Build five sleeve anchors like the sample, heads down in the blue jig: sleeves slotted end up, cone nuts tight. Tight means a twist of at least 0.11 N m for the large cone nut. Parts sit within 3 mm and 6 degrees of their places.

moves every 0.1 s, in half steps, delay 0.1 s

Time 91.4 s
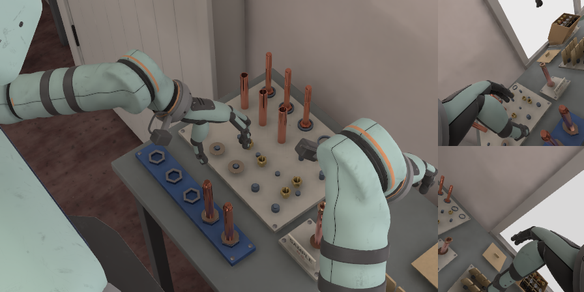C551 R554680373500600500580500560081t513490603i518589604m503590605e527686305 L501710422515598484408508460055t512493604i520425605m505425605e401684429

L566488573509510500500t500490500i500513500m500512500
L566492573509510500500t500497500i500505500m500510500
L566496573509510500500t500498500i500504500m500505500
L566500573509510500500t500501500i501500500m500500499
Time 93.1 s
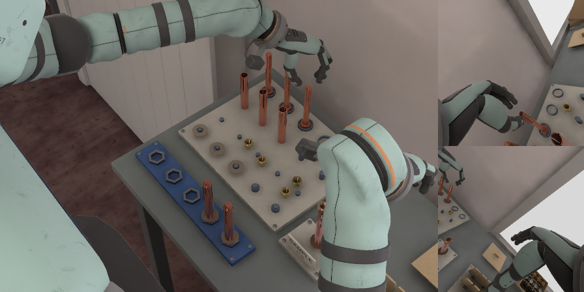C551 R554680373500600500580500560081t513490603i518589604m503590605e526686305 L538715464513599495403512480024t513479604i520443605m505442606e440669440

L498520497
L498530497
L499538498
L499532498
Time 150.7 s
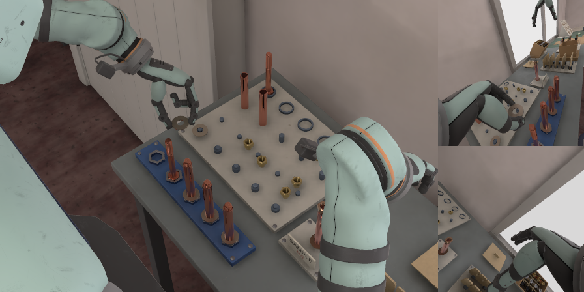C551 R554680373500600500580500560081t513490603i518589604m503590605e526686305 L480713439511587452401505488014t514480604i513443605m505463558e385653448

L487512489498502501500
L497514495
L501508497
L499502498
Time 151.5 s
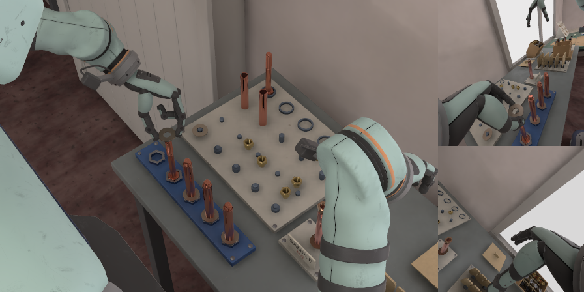C551 R554680373500600500580500560081t513490603i518589604m503590605e526686305 L476716435510587451401505489014t514480604i513443605m505463558e382653446

L501502497
L501508497
L501510497
L498510497
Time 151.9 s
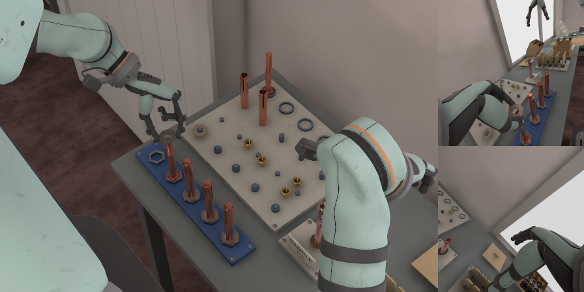C551 R554680373500600500580500560081t513490603i518589604m503590605e526686305 L476717436510587451401505489014t514480604i513443605m505463558e382654446

L498508497
L499508498
L501512497
L501520497
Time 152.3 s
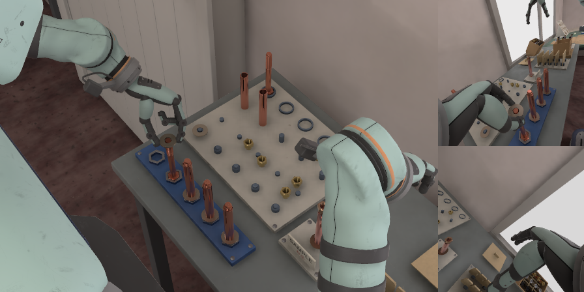C551 R554680373500600500580500560081t513490603i518589604m503590605e526686305 L476720435510587451401505489014t514480604i513443605m505463558e382656445

L501534497
L499546498
L498552497
L498554497
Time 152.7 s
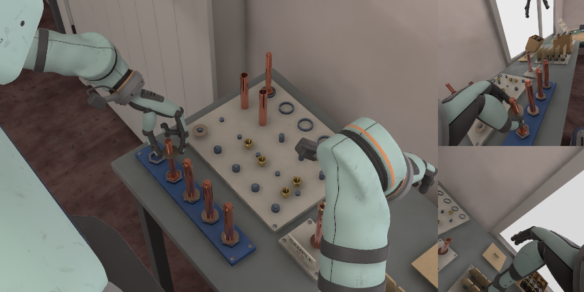C551 R554680373500600500580500560081t513490603i518589604m503590605e526686305 L476729435510586451401505489014t514480604i513443605m505463558e384662443

L499554498
L499550498
L499536498
L499522498
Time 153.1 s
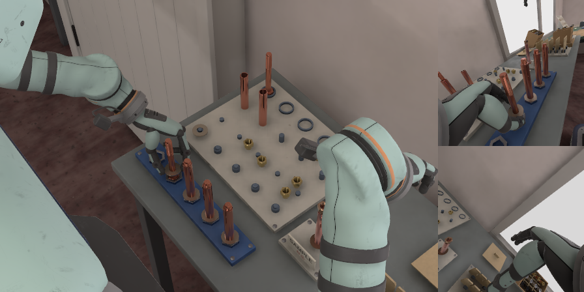C551 R554680373500600500580500560081t513490603i518589604m503590605e526686305 L476741435510586451401505489014t514480604i513443605m505463558e387670438

L499512498
L501504497
L501500497
hold
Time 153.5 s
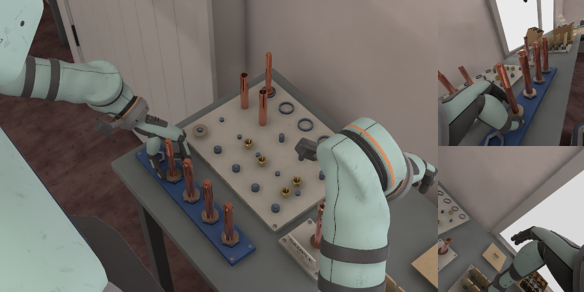C551 R554680373500600500580500560081t513490603i518589604m503590605e526686305 L476744435510586451401505489014t514480604i513443605m505463558e388673437

L499498498
hold
Lt500497499i500503499
Lt500499500i500501500
L499496498t500501500i500499500
Lt500501500i500499500
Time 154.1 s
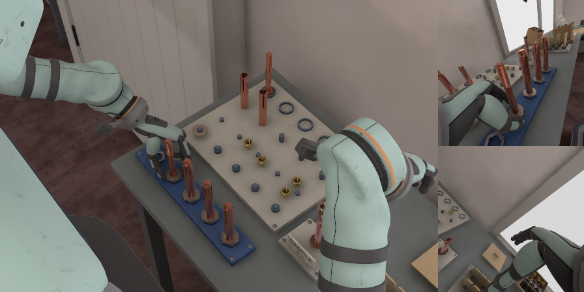C551 R554680373500600500580500560081t513490603i518589604m503590605e526686305 L476744435510587451401505489015t514480604i513442605m505463558e388673437

L500494500t500502500i500498500
L499486503t500503500i500498500
L498476508t500505500i500495500m500500501
L494456522t499504500m500500503
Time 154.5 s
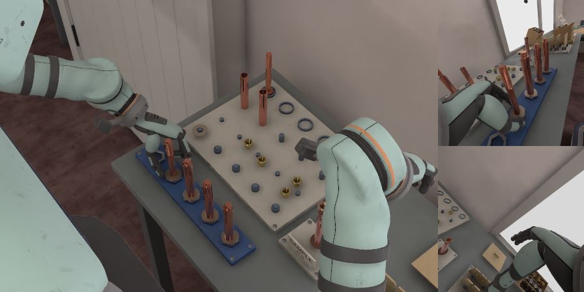C551 R554680373500600500580500560081t513490603i518589604m503590605e526686305 L476742436510587451401505489018t514483604i513440605m505463558e388672437

L494434535m500500504
L506424543505498502500t499501500
L519420547508498502500m500500502
L543428547511496503500
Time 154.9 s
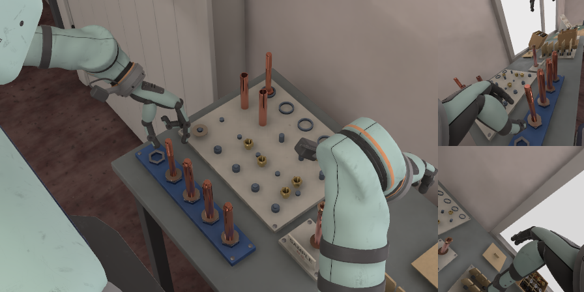C551 R554680373500600500580500560081t513490603i518589604m503590605e526686305 L476729445510588454401505488023t513486604i513436605m505464561e386664442

L565440546514496504500m500500501
L579454543516496505500
L587464541516494505500
L589474537515494506500
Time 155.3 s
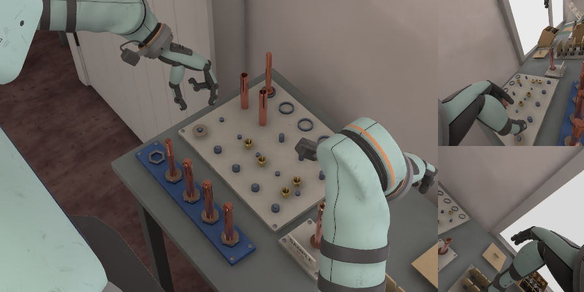C551 R554680373500600500580500560081t513490603i518589604m503590605e527686305 L491717456508593463401503485024t513486604i513436605m505464562e395657450

L592482533515494506500
L590492530516494505500
L585502526515494503500
L563512518511496503500
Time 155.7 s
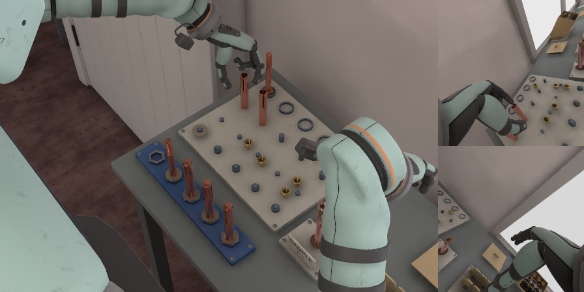C551 R554680373500600500580500560081t513490603i518589604m503590605e526686305 L511715464505596473402500481024t513486604i513436605m505464562e415657452

L539520508
L517520502
L502512499
hold
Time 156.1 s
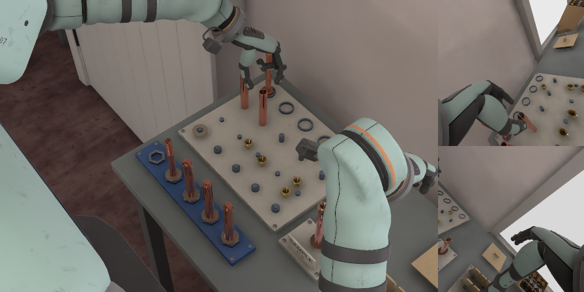C551 R554680373500600500580500560081t513490603i518589604m503590605e526687305 L519719466504597476402500480024t513486604i513436605m505464562e426659450

hold
L499498498
L501498497
L501498497t500497500i500503500
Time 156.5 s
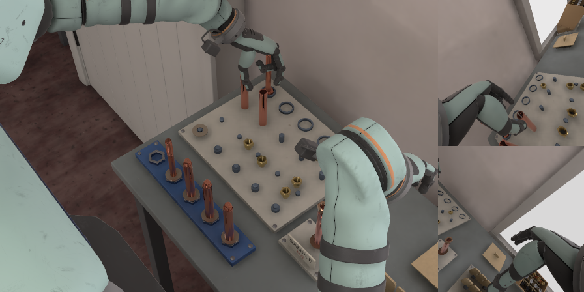C551 R554680373500600500580500560081t513490603i518589604m503590605e526687305 L518720466505597476402500480024t513486604i513436605m505464562e426660450

L501506497t500498500i500502500
L500516496t500495500i500504500m500500498
L500528496m500499500
L498536497i500504499m500500499
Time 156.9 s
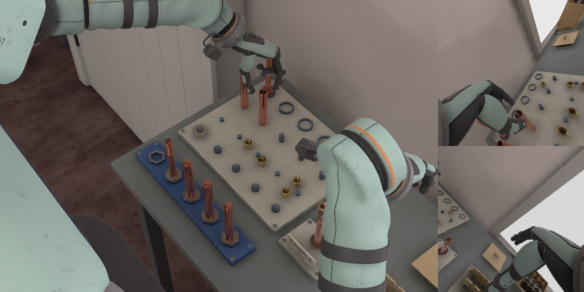C551 R554680373500600500580500560081t513490603i518589604m503590605e526686305 L519723466505597476402500480019t513483604i513439605m505463562e427661449

L499528498i500501500m500500501
L499516498t500498500i500503500
Lt500497500i500503500m500500498
Lt499500500i499500500m500500501
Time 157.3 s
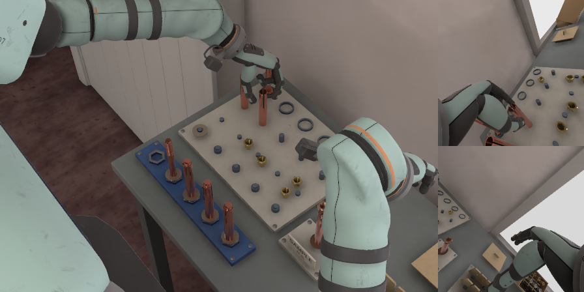C551 R554680373500600500580500560081t513490603i518589604m503590605e526686305 L518729466505597476402500480015t513480604i513441605m505463562e429664447

Lm500500501
Li500498500
L501498497t500497500i500502500
Lt500495500i500505500
Lt500495500i500504500
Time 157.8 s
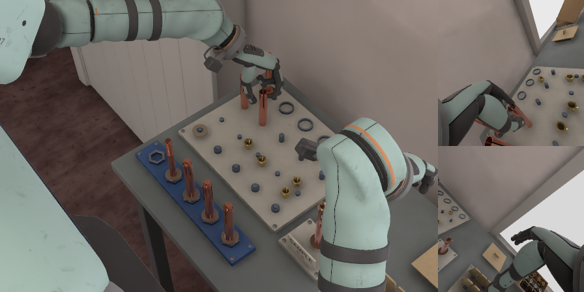C551 R554680373500600500580500560081t513490603i518589604m503590605e526686305 L519729466505597476402500480014t513479604i513442605m505463562e429665447

Lt500495500i500505500
Lt500496500i500505500
Lt500496500
Lt500496500i501505500
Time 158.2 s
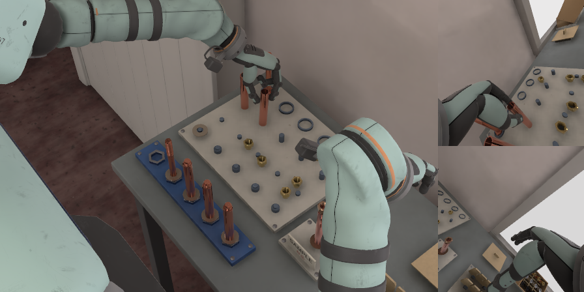C551 R554680373500600500580500560081t513490603i518589604m503590605e526686305 L519729466505597476402500480006t513474605i513447605m505463563e429665447

Lt500497499i500503499
L498496497t500494498i501507498m500500498
Lt500492497i501508497m500500497
Lt501491497
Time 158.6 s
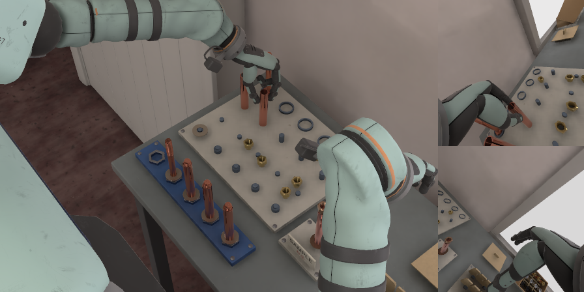C551 R554680373500600500580500560081t513490603i518589604m503590605e526686305 L518729466505597476402500480005t513473604i513449605m505463562e429665447

Li501508498m500500497
Lm500500497
Lt501494499i501506499
Lt500496500i500504499m500500497
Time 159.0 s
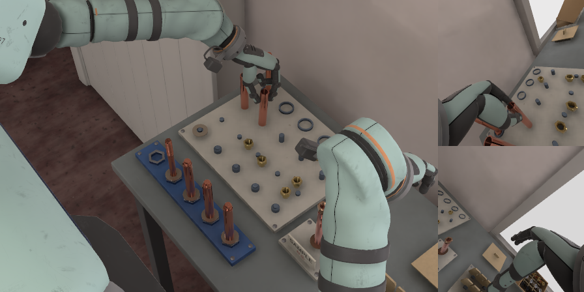C551 R554680373500600500580500560081t513490603i518589604m503590605e526686305 L518729466505597476402500480004t513472604i513449606m505463558e429665447

L499494498t500496499
L499484498m500500499
L498468497e493480513
L494442494500498500500
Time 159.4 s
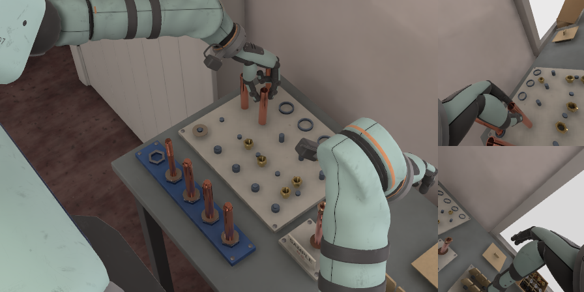C551 R554680373500600500580500560081t513490603i518589604m503590605e526687305 L519727466505597476402500480005t513473604i513449606m506463556e429664447

L488418491502494499500
L474408478501492497500i501505498m500500501
L456408467499488498500t501494499i501506498
L441416455499486498500t501493498i501507498m500500499
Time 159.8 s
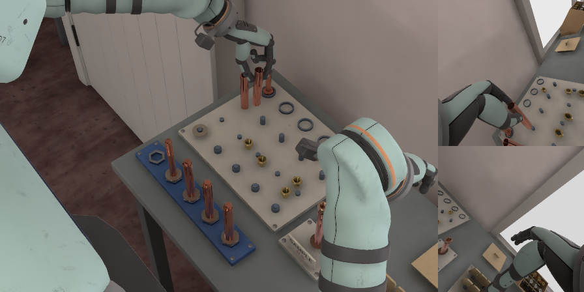C551 R554680373500600500580500560081t513490603i518589604m503590605e526686305 L515710463507597478403501475005t513473604i513449605m506463557e420655453

L431428447499488498500t501492498i501507498
L424442442498488497500t500491498i501508498m500500498
L420454439499486498500m500500498
L416464437499488498500m500500498
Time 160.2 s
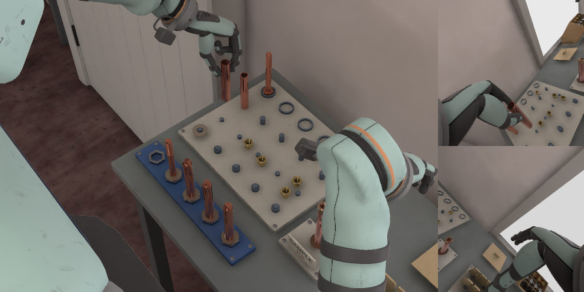C551 R554680373500600500580500560081t513490603i518589604m503590605e526686305 L499696452512597479406503465004t513473605i513449605m506463555e402644456

L415474435499488498500
L420488439497490499500
L432500449497492499500
L456512467t501492497m500499499
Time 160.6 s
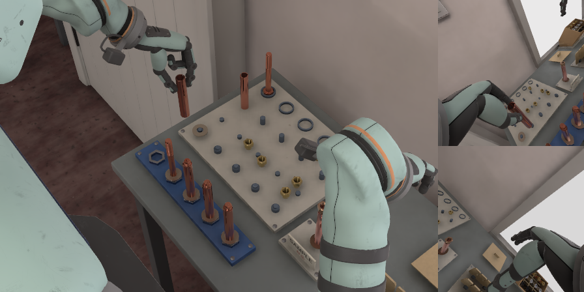C551 R554680373500600500580500560081t513490603i518589604m503590605e526686305 L482692440515597480410505457004t513472605i513449606m506463554e385634453

L481518483
L496514493t501493498
L499508498t501496499i501505498m500500501
Lm500501502
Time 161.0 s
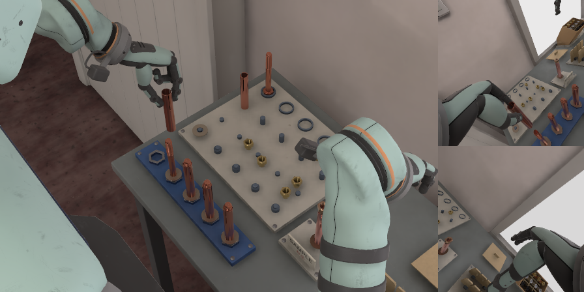C551 R554680373500600500580500560081t513490603i518589604m503590605e527686305 L478696437515597479410504456004t513472604i513449606m506462553e381635451

L498498497t500496499m500501503
hold
L500498496
hold
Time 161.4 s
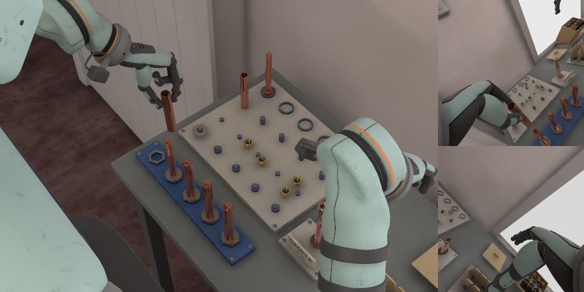C551 R554680373500600500580500560081t513490603i518589604m503590605e526686305 L478697437515597479410504456005t513473605i513449605m506463556e380635451

hold
L492502491
L484508484
L488510486
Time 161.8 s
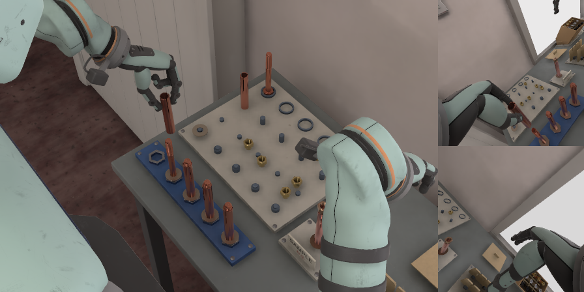C551 R554680373500600500580500560081t513490603i518589604m503590605e526686305 L477698436515597479410504456005t513473605i513449605m506463556e380635450

L494512494
L499512498
L502508499
L501506497
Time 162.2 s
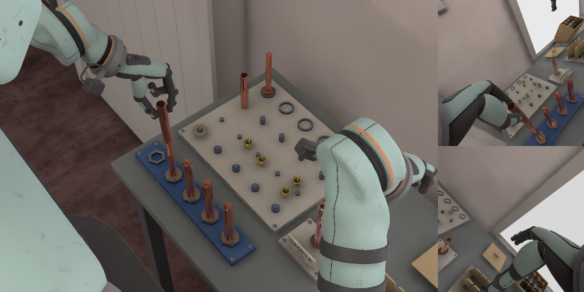C551 R554680373500600500580500560081t513490603i518589604m503590605e526686305 L476701435515597479410504456005t513473605i513449605m506463556e379637449

L500506496
L498506497
L498504497
hold
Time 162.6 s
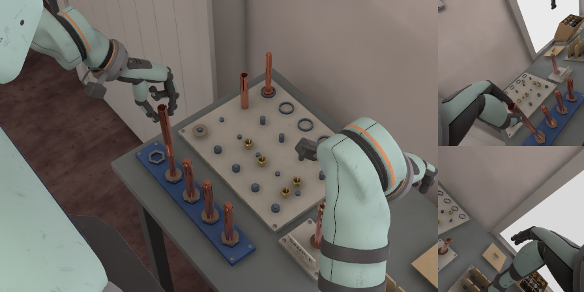C551 R554680373500600500580500560081t513490603i518589604m503590605e526686305 L476703435515597479410504456005t513473605i513449605m506463556e379639449

L499498498
hold
hold
L501506497
L501518497
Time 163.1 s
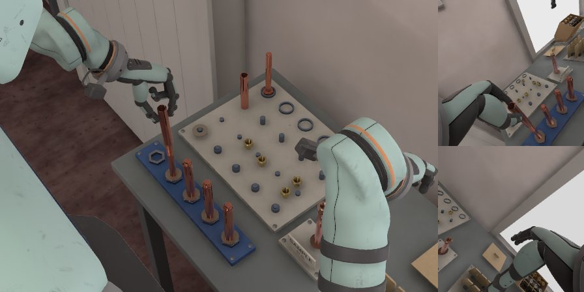C551 R554680373500600500580500560081t513490603i518589604m503590605e526686305 L476703435515597479410504456005t513473605i513449605m506463556e379640449

L499532498
L499544498
L499548498498500501500
L499550498
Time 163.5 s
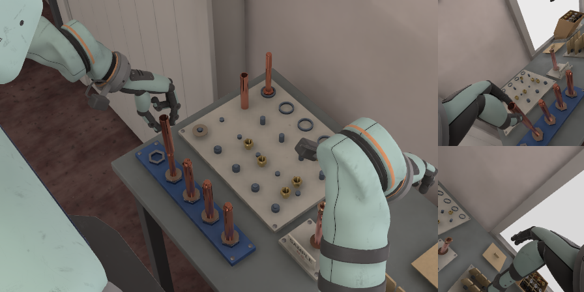C551 R554680373500600500580500560081t513490603i518589604m503590605e526686305 L476711435515597479410504456005t513473605i513449605m506463556e379646447

L500550500
L499546498
L499534498501498502500t501494499m500500501
L501522497t500495499i500504499
